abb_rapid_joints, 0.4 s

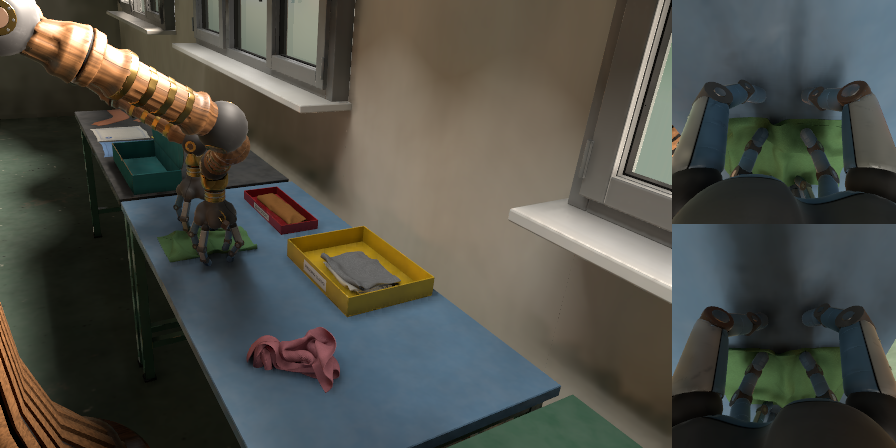R joints -4 62 -110 68 69 -62 -50, 558 178 19, 0 1 -100, -67 74 0, 74, tips 0 -44 179, 48 0 179, 0 50 178, -49 -1 178. L joints 68 65 -122 91 61 -61 -101, 569 408 19, 0 -1 -100, 74 67 0, 77, tips 0 47 179, 48 0 179, 1 -50 178, -51 1 178. Torso joints 548. Base. Camera 104 -1315 808, 46 79 -40, 88 -48 6
T_ROB_R: MoveAbsJ [-3.6,62.3,-110.3,68.3,68.9,-62.3,-49.8], vmax, fine, tool0;
T_ROB_R: g_MoveTo 74.1;
T_ROB_R: Set_thumb [0.0,-43.9,179.2];
T_ROB_R: Set_index [48.3,-0.3,179.0];
T_ROB_R: Set_middle [0.4,49.7,178.4];
T_ROB_R: Set_ring [-49.2,-0.6,178.4];
T_ROB_L: MoveAbsJ [68.0,64.8,-121.6,90.7,60.9,-61.5,-100.6], vmax, fine, tool0;
T_ROB_L: g_MoveTo 76.9;
T_ROB_L: Set_thumb [0.0,46.8,178.7];
T_ROB_L: Set_index [47.6,0.2,178.7];
T_ROB_L: Set_middle [0.6,-49.7,178.3];
T_ROB_L: Set_ring [-51.4,0.8,178.1];
Set_torso [548.0];
Set_base [0.0,0.0,0.0];

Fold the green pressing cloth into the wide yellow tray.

T_ROB_R: MoveAbsJ [-4.7,62.1,-109.9,67.0,69.2,-62.6,-50.2], vmax, fine, tool0;
T_ROB_R: g_MoveTo 58.2;
T_ROB_R: Set_thumb [0.0,-34.2,179.2];
T_ROB_R: Set_index [40.4,-0.3,179.0];
T_ROB_R: Set_middle [-0.3,42.4,178.9];
T_ROB_R: Set_ring [-42.7,0.1,178.7];
T_ROB_L: MoveAbsJ [67.6,64.6,-121.7,90.9,60.4,-61.8,-99.8], vmax, fine, tool0;
T_ROB_L: g_MoveTo 64.3;
T_ROB_L: Set_thumb [0.0,39.7,178.6];
T_ROB_L: Set_index [39.6,0.2,178.7];
T_ROB_L: Set_middle [0.5,-43.0,178.6];
T_ROB_L: Set_ring [-45.9,-0.3,178.3];
